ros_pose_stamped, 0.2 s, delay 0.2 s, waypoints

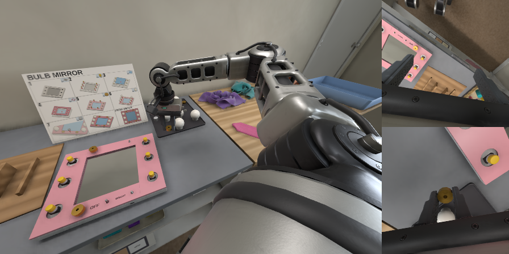R 436 -299 93, 0 0 -100, 79 62 0, 26. L 293 200 396, 0 0 -100, 0 100 0, 110. Base. Head -48 39. Camera 98 -63 426, 52 -57 -63, -74 -68 0
right_pose: {position: {x: 0.4360, y: -0.2994, z: 0.0934}, orientation: {x: 0.438, y: 0.899, z: 0.000, w: 0.002}}
right_gripper: {position: 0.0256}
left_pose: {position: {x: 0.2927, y: 0.1997, z: 0.3959}, orientation: {x: 0.000, y: -1.000, z: 0.000, w: 0.000}}
left_gripper: {position: 0.1100}
base: {forward: 0.0000, left: 0.0000, turn_left: 0.000}
head: {pan: -0.830, tilt: 0.688}

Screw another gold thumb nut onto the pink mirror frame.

right_pose: {position: {x: 0.3974, y: -0.2127, z: 0.0934}, orientation: {x: 0.093, y: 0.996, z: -0.001, w: 0.001}}
right_gripper: {position: 0.0003}
left_pose: {position: {x: 0.2923, y: 0.1995, z: 0.3962}, orientation: {x: 0.000, y: -1.000, z: 0.000, w: 0.000}}
base: {forward: 0.0000, left: 0.0000, turn_left: -0.001}
